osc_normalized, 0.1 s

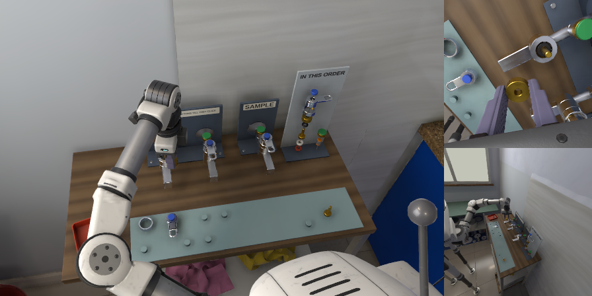R 735 58 141, 0 -1 -100, 92 -40 0, 28. Base. Camera 115 164 924, 60 -24 -76, -34 -94 3

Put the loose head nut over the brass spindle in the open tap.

[0.078, 0.014, 0.010, 0.007, -0.003, 0.105, 1.00, 0.000, 0.000, 0.000]
